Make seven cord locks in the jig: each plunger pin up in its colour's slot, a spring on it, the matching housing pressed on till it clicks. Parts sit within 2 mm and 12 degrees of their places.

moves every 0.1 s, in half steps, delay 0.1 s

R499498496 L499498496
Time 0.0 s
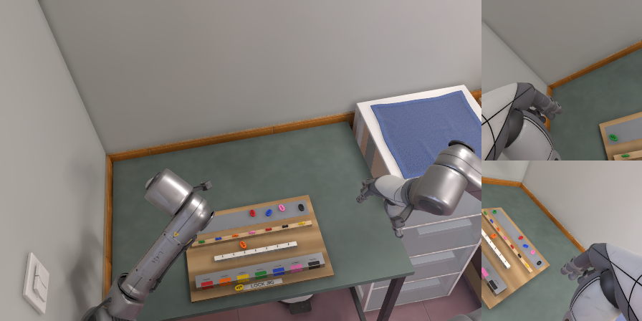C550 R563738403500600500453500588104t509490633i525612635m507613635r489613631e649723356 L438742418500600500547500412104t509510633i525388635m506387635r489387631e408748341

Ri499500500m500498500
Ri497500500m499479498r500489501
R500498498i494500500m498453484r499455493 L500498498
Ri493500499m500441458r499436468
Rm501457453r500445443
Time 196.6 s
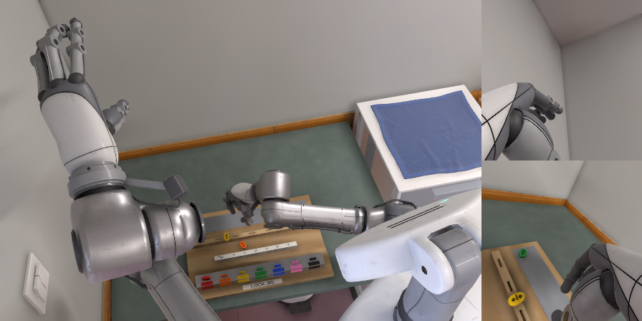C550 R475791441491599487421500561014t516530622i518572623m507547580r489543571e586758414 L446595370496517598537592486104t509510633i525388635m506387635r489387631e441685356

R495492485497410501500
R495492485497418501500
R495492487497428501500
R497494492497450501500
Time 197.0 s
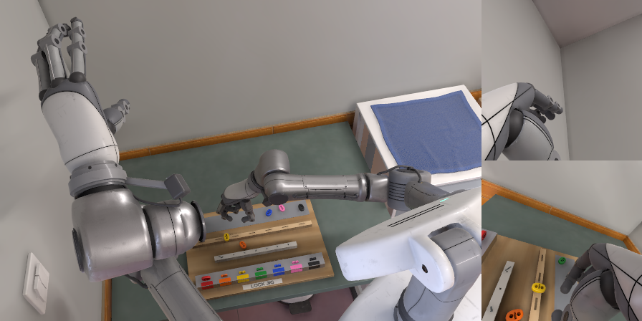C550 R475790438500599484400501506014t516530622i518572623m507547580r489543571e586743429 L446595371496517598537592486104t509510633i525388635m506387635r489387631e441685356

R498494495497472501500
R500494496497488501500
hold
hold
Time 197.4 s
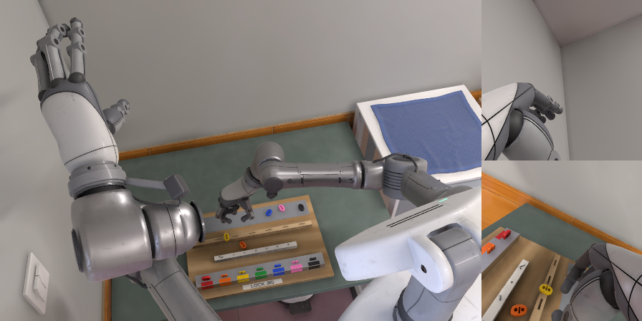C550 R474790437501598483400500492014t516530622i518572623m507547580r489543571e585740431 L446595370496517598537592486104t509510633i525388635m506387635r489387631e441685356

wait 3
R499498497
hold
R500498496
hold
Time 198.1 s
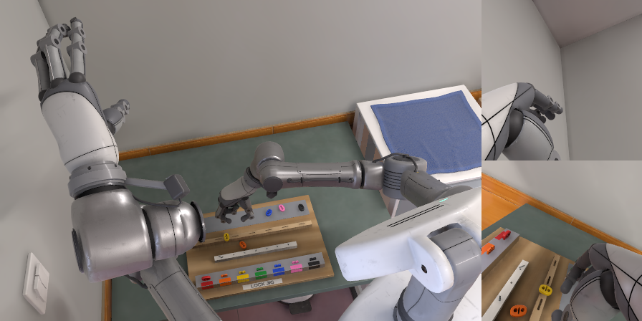C550 R474790437501598482400500492014t516530622i518572623m507547580r489543571e584740431 L446595370496517598537592486104t509510633i525388635m506387635r489387631e441685356

hold
hold
R497500492500492500500
R489502485500480500500
R476506469500458500500
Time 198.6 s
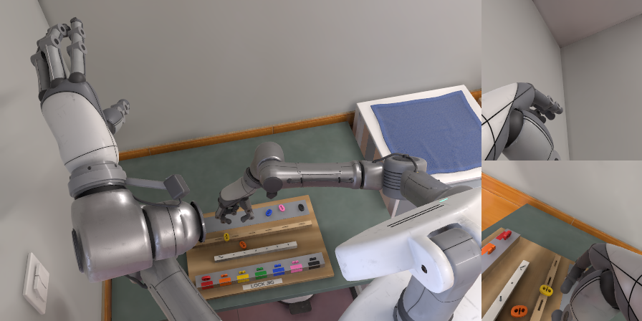C550 R474790436502598482401500488014t516530622i518572623m507547580r489543571e582739432 L446595370496517598537592486104t509510633i525388635m506387635r489387631e441685356

R463510453501436498500
R454512442500420500500
R450512436500412500500
R452510437500414500500
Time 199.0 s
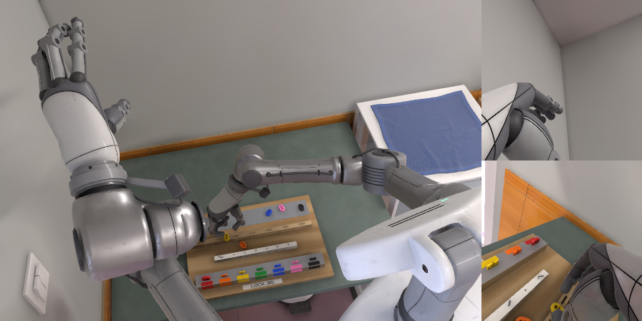C550 R465793425511598486422500437014t516530622i518572623m507547580r489543572e562734432 L446595371496517598537592486104t509510633i525388635m506387635r489387631e441685356

R459508442500422500500
R472506458500446500500
R486502477500470500500
hold
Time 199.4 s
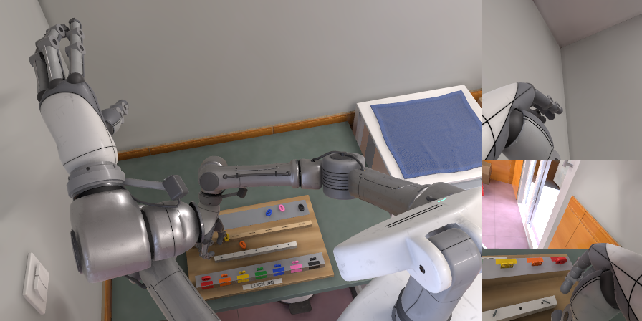C550 R458795417515598491453500412014t516530622i518572623m507547580r489543572e542729426 L445595370496517598538592486104t509510633i525388635m506387635r489387631e441685356

R503498497
R503498499
hold
R501498498t500501500i500499500
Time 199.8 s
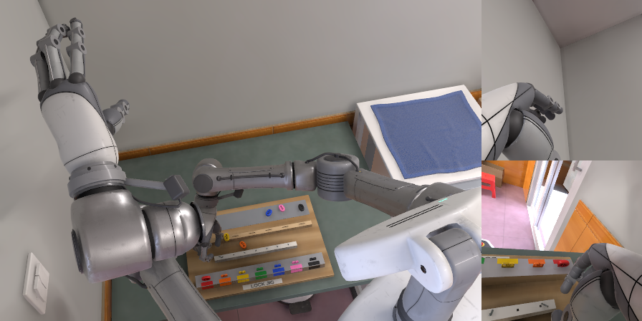C550 R458795417516598492455500411014t516530622i518572623m507547580r489543572e542729426 L446595370496517598537592486104t509510633i525388635m506387635r489387631e441685356

Rt501505500i500495500
R503500497502498501500i501492500
R506502496502496501500t501505500i501496500
R509504495500496500500t501505500i501495500
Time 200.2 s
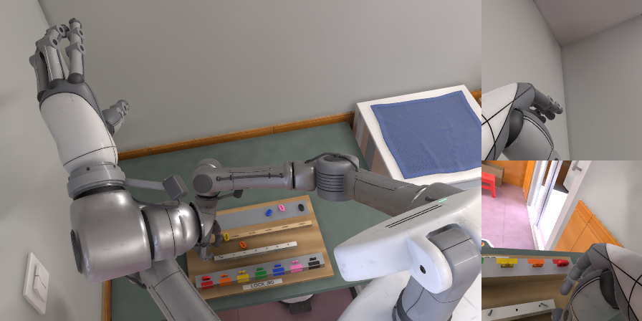C550 R458795417515599492456500410007t517534622i518566623m507547580r489543572e542729425 L446595370496517598537592486104t509510633i525388635m506387635r489387631e441685356

R509504495500496500500t501505500i500496500
R509504495500496500500t500502499i500498499
R509504495500494500500t501508498i501492497m500500498r500501498
R509502495t500501500i500499500m499500500r500501500
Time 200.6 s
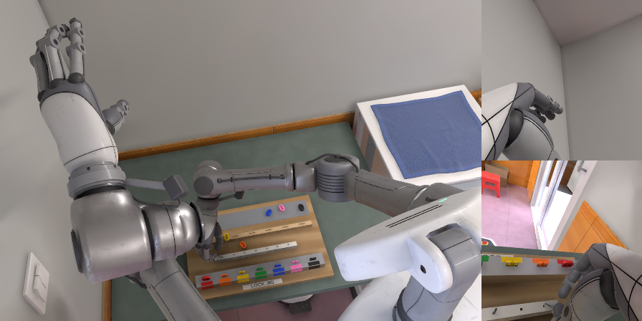C550 R460797416516598493459500409000t518538622i519563623m507547580r489543571e542730425 L446595370496517598537592486104t509510633i525388635m506387635r489387631e441685356

R507500494500496500500t500506499i501495499m500500499r500500498
R506502496t499497501i499503502m500500501r500499501
R503506497m500500501
R501508498r500500501
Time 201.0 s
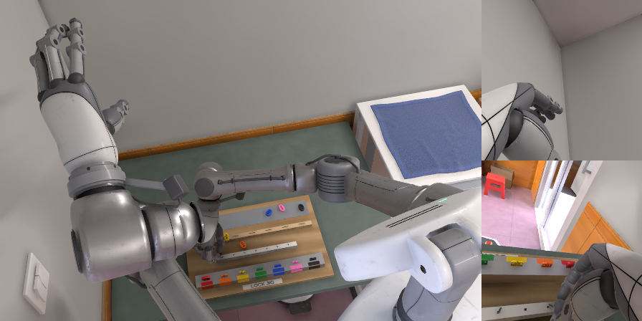C550 R461798415516598493461500408000t518542621i519560623m507547579r489543571e542730425 L446595370496517598537592486104t509510633i525388635m506387635r489387631e441685356

R501508498t500499501
R503508499
R503506499
R503504499
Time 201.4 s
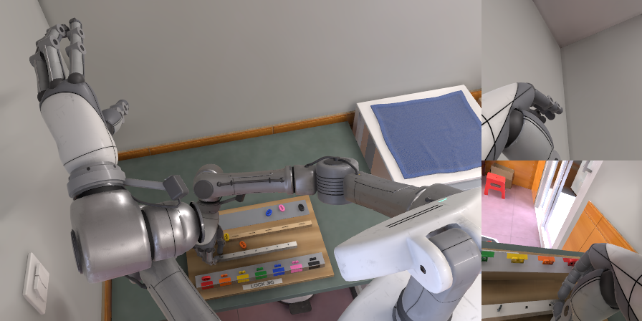C550 R461800415516598493461500408000t518539622i519562624m507547580r489543571e542731424 L446595370496517598537592486104t509510633i525388635m506387635r489387631e441685356

R503502499
R503502499
R501502498
hold
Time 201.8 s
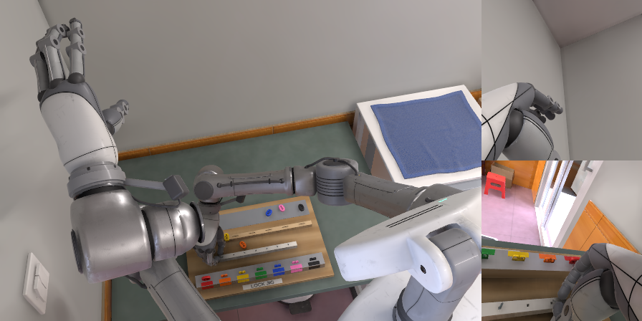C550 R461801415516598493461500408000t518540622i519562623m507547580r489543571e541731424 L446595370496517598537592486104t509510633i525388635m506387635r489387631e441685356

hold
Rt500502500i500499501
Rt501505500i501496501
hold
Rt501505500i501495500
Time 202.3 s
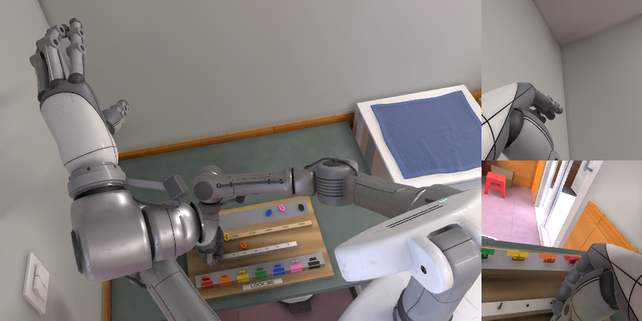C550 R460801415516598493461500408000t518542623i519560624m507547580r489543571e541731424 L446595370496517598537592486104t509510633i525388635m506387635r489387631e441685356

Rt501505497i501494496m500500499r500500499
Rt501512494i502488492m500500497r500500497
Rt502519490i503481488m500500496
Rt502517493i503484491r500500497
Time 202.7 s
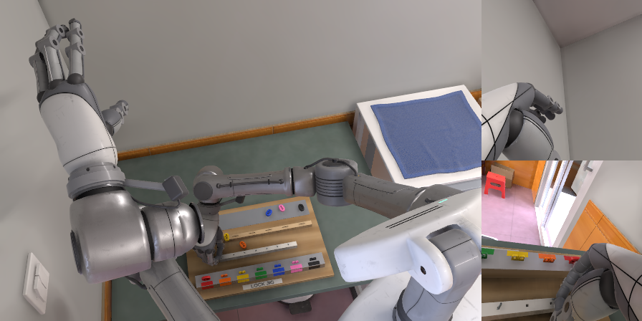C550 R460801415516598493461500408000t519545621i520557623m507547578r489543569e541731424 L446595370496517598537592486104t509510633i525388635m506387635r489387631e441685356

Rt501516494m500500497r500500497
Rt502517493m500500497r500500497
Rt501514493i503486492m500500497r500500497
Rt501516492i503485491m500500497r500501497
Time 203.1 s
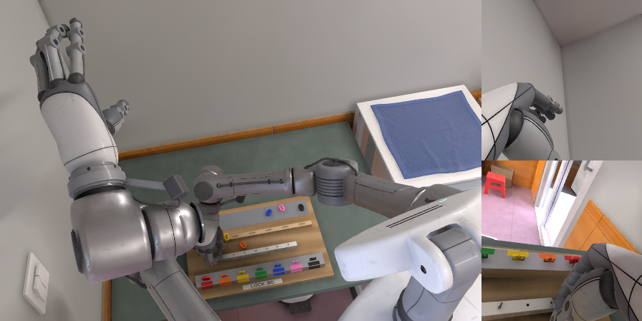C550 R461801415516598493461500408000t519546622i519557623m507547574r489543566e541731424 L446595370496517598537592486104t509510633i525388635m506387635r489387631e441685356

Rt502517491i504483489m500500497r500501497
Rt502518491i504482489m500500497r500501497
Rt502518491m500500497
Rt502518491m500501497r500501498
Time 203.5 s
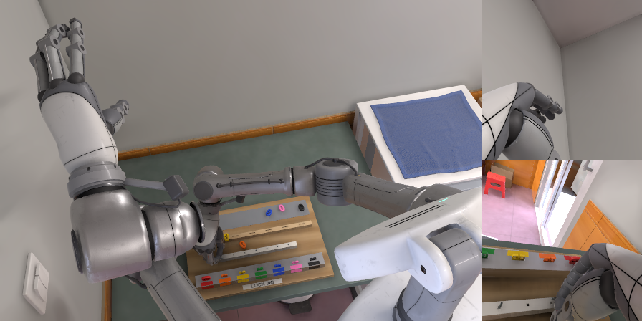C550 R460801415516598493461500408000t519546622i519557623m507547571r489545562e541731424 L446595370496517598537592486104t509510633i525388635m506387635r489387631e441685356

Rt502518491
Rt502518491r500502499
Rt502518491m500501499
Rt502518491
Rt502514493i503486492
Rt500505498i501495498
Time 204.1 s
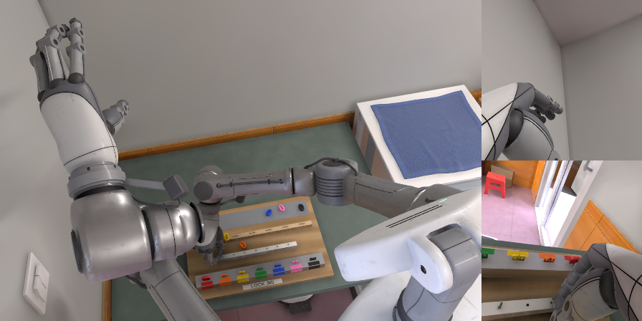C550 R460801415516598493461500408000t519546622i519557623m507549568r489547560e541731424 L446595370496517598537592486104t509510633i525388635m506387635r489387631e441685356

Rt500499500i500501500m500499501
Rt500497500i500502500m500498503r500498503
Rt499496500i499504500m500500505r500497507
Rm500499504r500497507
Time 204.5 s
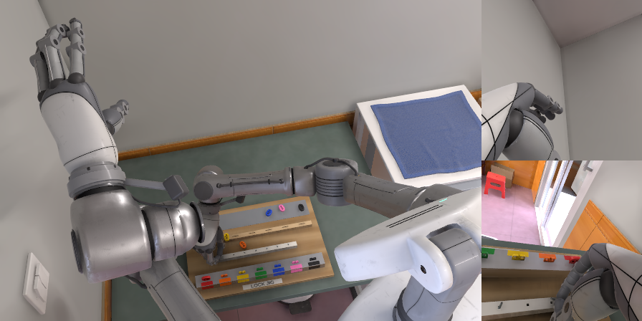C550 R460801415516598493461500408000t518543622i520558623m507547570r489545563e541731424 L446595370496517598537592486104t509510633i525388635m506387635r489387631e441685356

Rr500499505
R503500497t500498500i500502501m500500502
R505500498t500500501i500500501m500500508r500500504
R505500498t500504501i500497501
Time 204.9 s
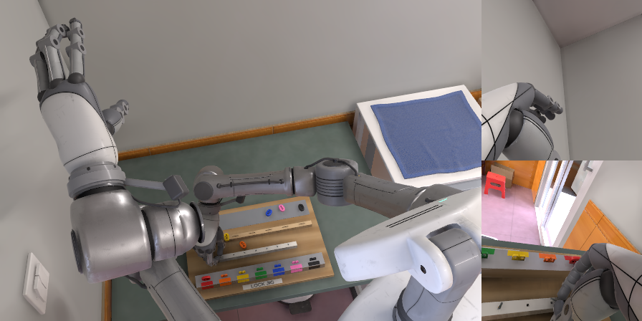C550 R461801415516598493461500408000t518541622i519560623m507547574r489544569e542731424 L446595370496517598537592486104t509510633i525388635m506387635r489387631e441685356

hold
Rt501504500i501496500
Rt501505498i501496498
Rt501512495i502489494m500500497r500500497
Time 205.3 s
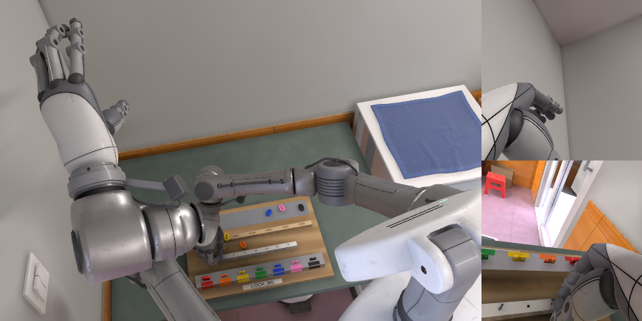C550 R461801415516598493461500408000t519545622i520557623m507547580r489544571e542731424 L446595370496517598537592486104t509510633i525388635m506387635r489387631e441685356

Rt502518491i503483490
Rt502519490i503482489m500500496r500500497
Rt502519491m500500497r500500497
Rt502516492i503485491m500500497r500500497
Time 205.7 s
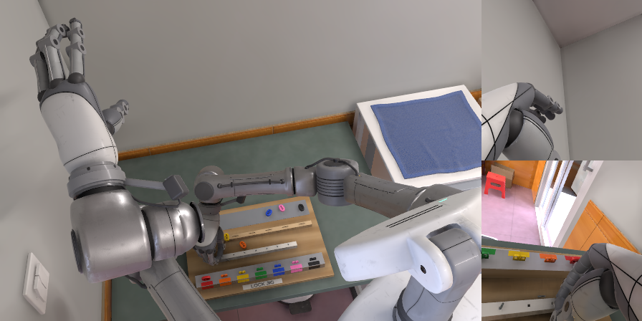C550 R461801415516598493461500408000t519546621i521556623m507547576r489544567e542731424 L446595370496517598537592486104t509510633i525388635m506387635r489387631e441685356

Rt502517492i503484490m500500497r500500497
Rt502518492i503483490m500500497r500501497
Rt502518492m500500497r500501497
Rt502518492m500500497r500501497
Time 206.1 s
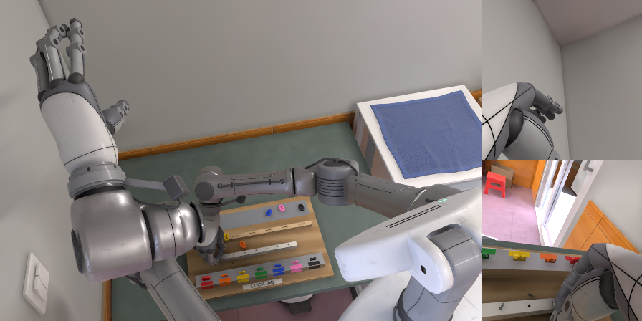C550 R461801415516598493461500408000t519546622i520556623m507547572r489544564e542731424 L446595370496517598537592486104t509510633i525388635m506387635r489387631e441685356

Rt502518491m500500497r500501497
Rt503515493i503486491m500500497r500501497
Rt502509496i502492495m500500497r500501497
Rt501502499i501498499m500500497
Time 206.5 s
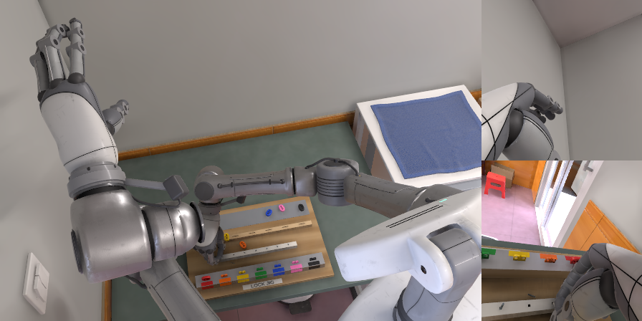C550 R461801415516598493461500408000t519546621i520556623m507547569r489546560e542731424 L446595370496517598537592486104t509510633i525388635m506387635r489387631e441685356

Rt500499500i500501500m500501498r500502499
Rm500501501r500500502
Rt501507497i501494497m499500504r500499504
Rt503515493i503487492
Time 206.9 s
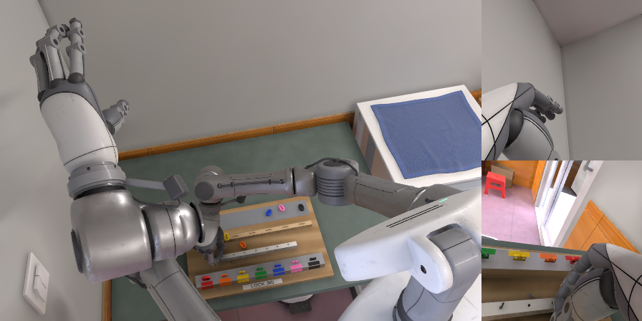C550 R461801415516598493461500408000t519545622i520557623m507548569r489546561e542731424 L446595370496517598537592486104t509510633i525388635m506387635r489387631e441685356

Rt504518492i503484490m500500501r500500501
Ri504484490m500501499r500501499
Rm500501498r500501498
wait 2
R503498499m500500499
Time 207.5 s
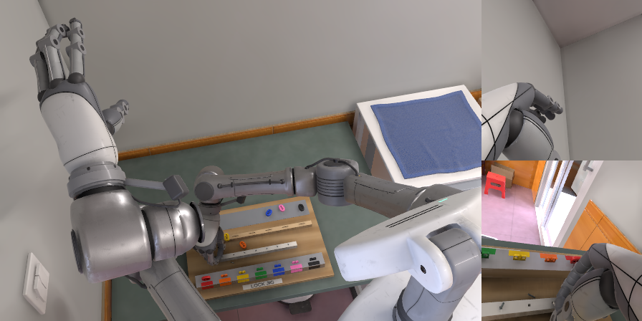C550 R461801415516598493461500408000t519547621i520557622m507548568r489546561e542732424 L446595370496517598537592486104t509510633i525388635m506387635r489387631e441685356

R504498500t503514494i503486492m500501498r500501498
Rt502508497i502492496m500501497
Rt500501499i501498499r500501498
Rt500498500i500501500m501500500r499500500
Rm500499503r500499503
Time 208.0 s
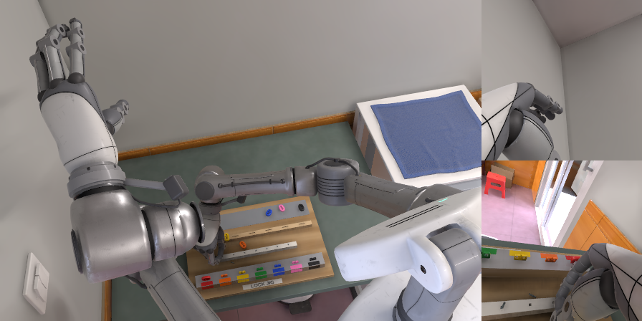C550 R461801415516598493461500408000t519545621i520557622m507549566r489547559e542732424 L446595370496517598537592486104t509510633i525388635m506387635r489387631e441685356

Rt500499500i500502500m500499504
Rt499496500i499504501m499499506r500499505
Rt499493501i499507502m500501508r500499507
Rt499493501m500499510r500497508
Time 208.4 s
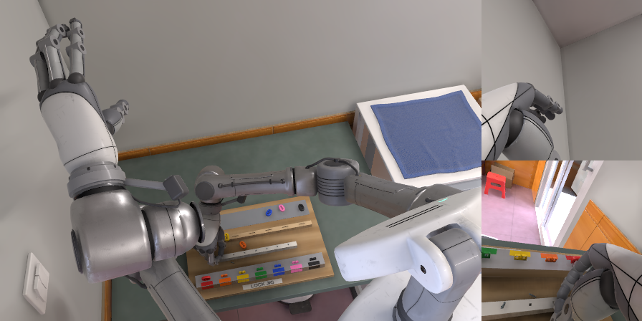C550 R461801415516598493461500408000t518541621i520560622m507548572r489546564e542732424 L446595370496517598537592486104t509510633i525388635m506387635r489387631e441685356

R502496496i499506502r500498507
R502492496
R503486499t499496500i498508501m500500502r500500502
R503480499t499494500i498509500
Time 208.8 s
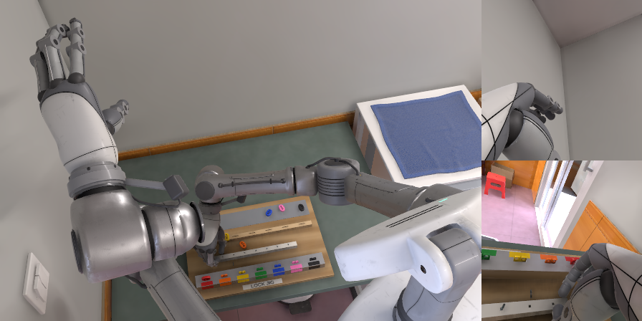C550 R461800415516598493461500408005t517536622i519567624m507547580r489544571e543731424 L446595370496517598537592486104t509510633i525388635m506387635r489387631e441685356

R505480498502508501500i499507499
R507486499502520505500
R513492499505534509500
R520496499508550512500i500499500
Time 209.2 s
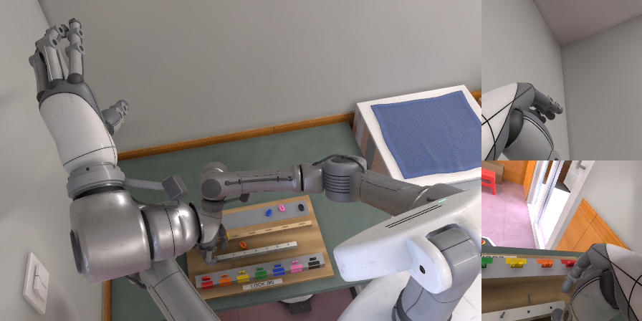C550 R462797415512599494449501414014t516531622i518573623m507547580r489544572e551733428 L446595370496517598537592486104t509510633i525388635m506387635r489387631e441685356

R524498499511560515500
R525498497513564516500i500498500
R522498494516566513500
R520498493517566511500
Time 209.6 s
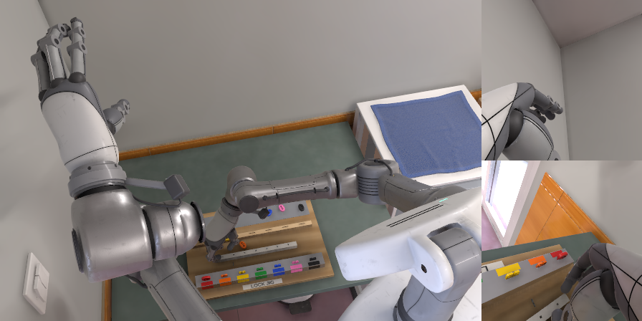C550 R466797416501600500416501446013t516531622i518572623m507547580r489544572e572743428 L446595370496517598537592486104t509510633i525388635m506387635r489387631e441685356

R518498494518562509500
R516498493519558508500
R510498496515546506500
R508498497509528504500
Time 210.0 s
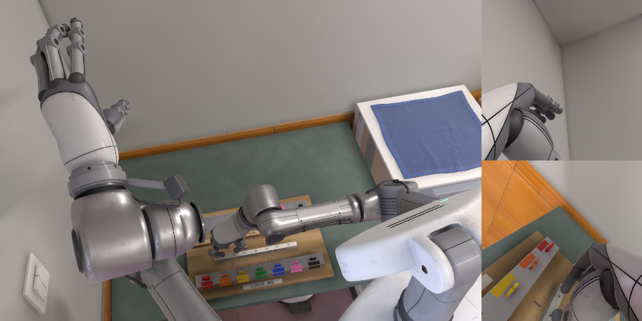C550 R469796415498599512401500483013t516531622i518572623m507547580r489544572e582754418 L446595370496517598537592486104t509510633i525388635m506387635r489387631e441685356

R504500500504514500500
R501500498503504499500
R501500498
hold
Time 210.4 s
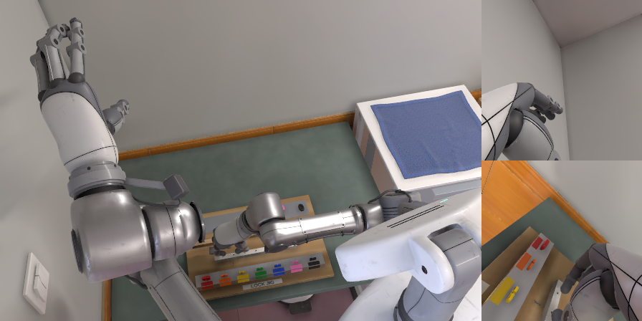C550 R470796415499599514401500489013t516531622i518572623m507547580r489544572e582756416 L446595370496517598537592486104t509510633i525388635m506387635r489387631e441685356

hold
R502500496496500498500t500503500i500498500
R502502496492502499500t501505500i501496500
R502506494483502500500
R503512493475502498500t501504500i501496500
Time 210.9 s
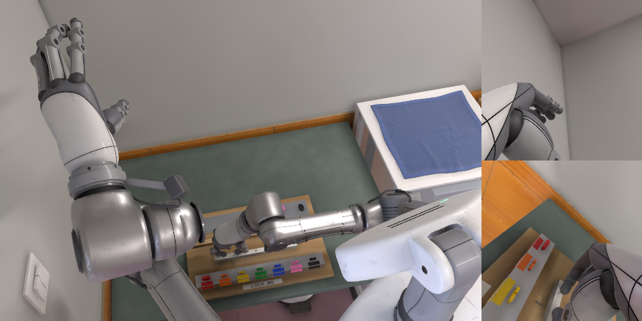C550 R470797414499600507401500490008t517535622i518569624m507547580r489544572e582756416 L446595370496517598537592486104t509510633i525388635m506387635r489387631e441685356

R503512493471504497500t500502500i500499500
R504510491473504498500t502507498i501494497m500500498r500500498
R503508493479502498500t500501500i500499500m499500500r501500500
R502506494487502499500t501504499i500497499m500500499r500500499
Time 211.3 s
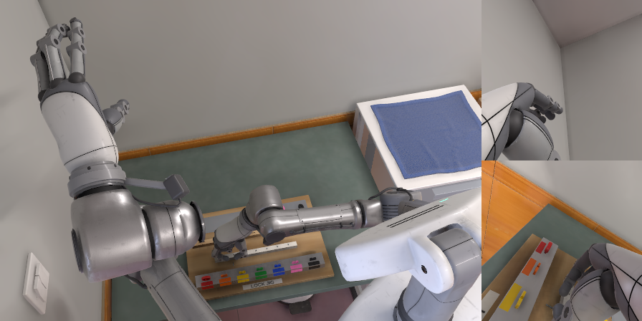C550 R471800412501599489400500492000t518540621i519564622m507547579r489544571e582755417 L446595370496517598537592486104t509510633i525388635m506387635r489387631e441685356

R502506496t502508498i501493498m500500497r500500497
R501512498t500498501i500500501m500500501r500500501
R501514498r500500501
R501512498m500500502
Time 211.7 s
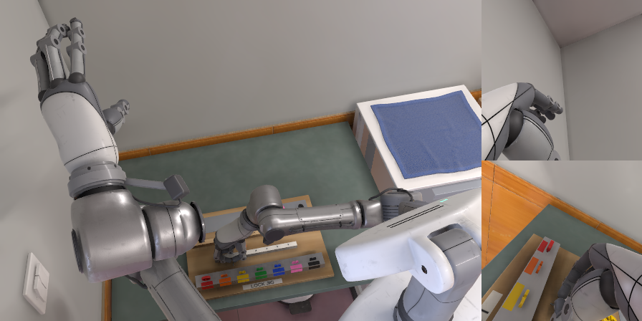C550 R471802412501599486400500493000t518540622i519563623m507547580r489544571e582756416 L446595370496517598537592486104t509510633i525388635m506387635r489387631e441685356

R501508498i499502501m500500501
R501504498
R501502498
R501502498
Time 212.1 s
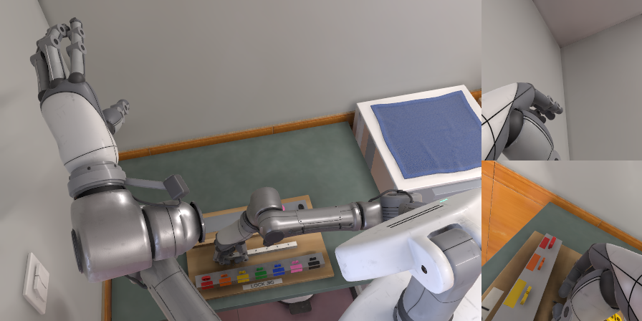C550 R471804412501599486400500492003t517537622i519565624m507547580r489544571e582756416 L446595370496517598537592486104t509510633i525388635m506387635r489387631e441685356

hold
R502502501
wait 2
Rt500502500i500499500
Rt501505500i500496500
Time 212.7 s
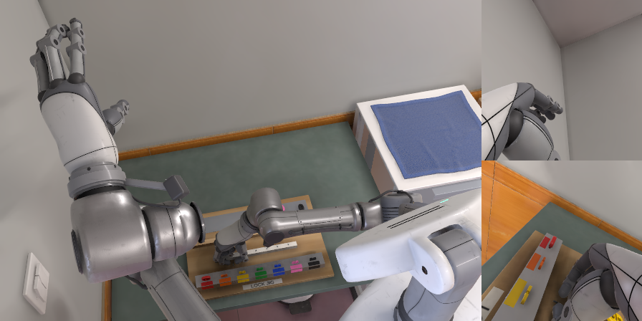C550 R471804412501599486400500492003t517538622i519565624m507547580r489544571e582756416 L446595370496517598537592486104t509510633i525388635m506387635r489387631e441685356

hold
Rt501505500i500496500
Rt501505500i501495500
Ri501495500
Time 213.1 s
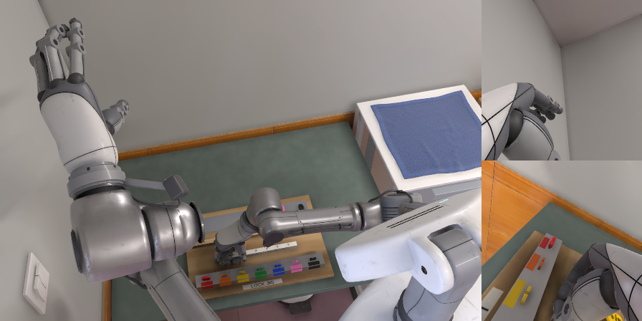C550 R470804412501599486400500492000t518544623i519562624m507547580r489544571e582756416 L446595370496517598537592486104t509510633i525388635m506387635r489387631e441685356

Ri500495500
Ri500495500
Rt500505498i500495498m500500499
R503502499t501512495i502489494m500500497r500500497
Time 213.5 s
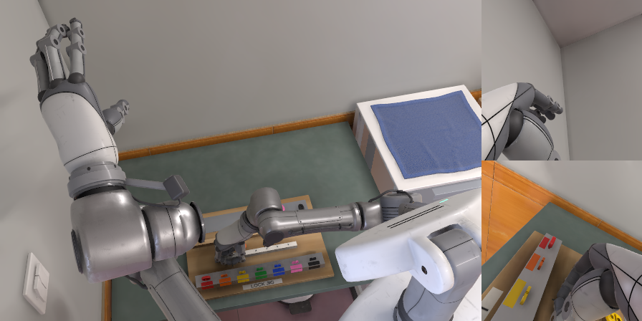C550 R470804412501599486400500492000t519545623i519559624m507547580r489544571e582756416 L446595370496517598537592486104t509510633i525388635m506387635r489387631e441685356

Rt502514494i503487493m500500496
Rt501510496i502492495r500500497
Rt501508497i501492496m500500497r500500497
Rt501509496m500500497r500500497
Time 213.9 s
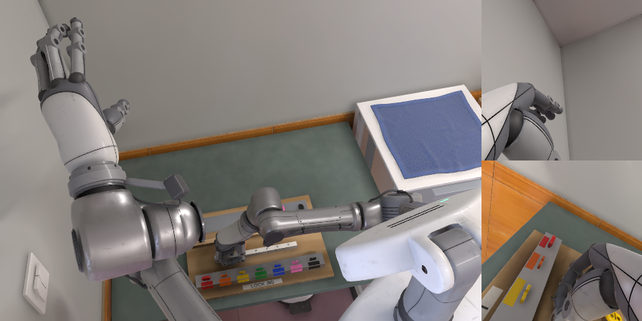C550 R471804412501599486400500493000t519547622i521558623m507547576r489544567e582756416 L446595370496517598537592486104t509510633i525388635m506387635r489387631e441685356

Rt501510496i501491495m500500497
Rt500506497i501493497m500500499r500501500
Rt500500499i500498499m500500502r500500503
Rt499496500i499502500m500500505r500500505
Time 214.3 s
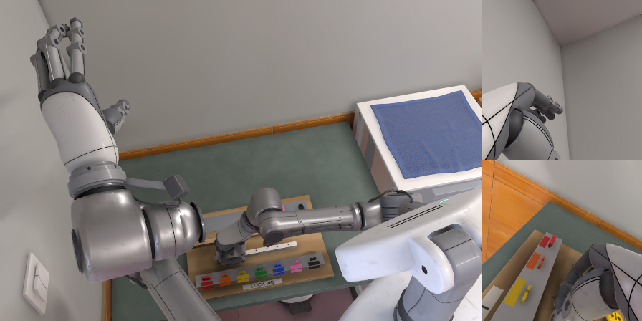C550 R471804412501599486400500493000t519546622i520558623m507547575r489544567e582756416 L446595370496517598537592486104t509510633i525388635m506387635r489387631e441685356

Rt499495500i499504500m500500505
Rt499493500i499507500m500500502r500500503
Rt499493500i499507501m500500502
Rt499494500i499506501
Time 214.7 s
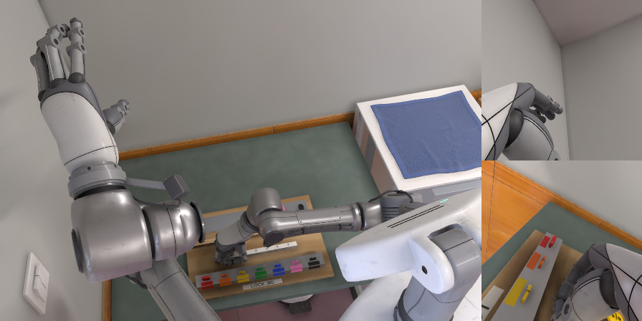C550 R471804412501599486400500492000t518540622i519563623m507547578r489544571e582756416 L446595370496517598537592486104t509510633i525388635m506387635r489387631e441685356

Rt499495501i499505502
R501498498t500498501
R501494498t500501500i500501500
R501490498t500503499i500499499
